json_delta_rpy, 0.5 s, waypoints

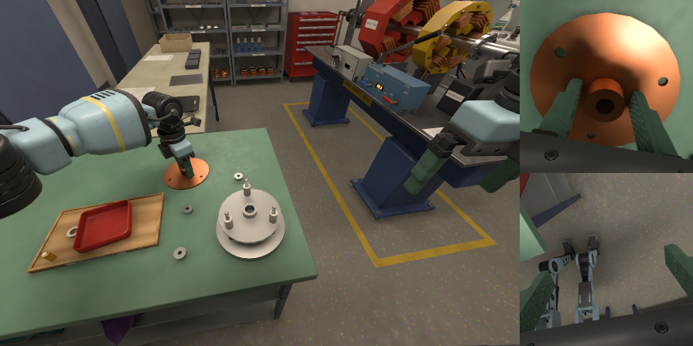R 376 -300 231, -1 0 -100, 0 -100 0, 110. L 648 221 18, 0 0 -100, -76 -65 0, 48. Base. Camera 189 -3 449, 71 -2 -70, -3 -100 0

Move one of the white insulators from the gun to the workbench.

{"right": {"position": {"x": -0.1, "y": -0.1, "z": 0.3}, "rotation": {"roll": 0.0, "pitch": -0.3, "yaw": 0.0}}, "left": {"position": {"x": -7.8, "y": -10.1, "z": 39.1}, "rotation": {"roll": 0.3, "pitch": 0.3, "yaw": -0.2}}, "base": {"forward": -0.3, "left": -0.2, "turn_left": 0.0}}
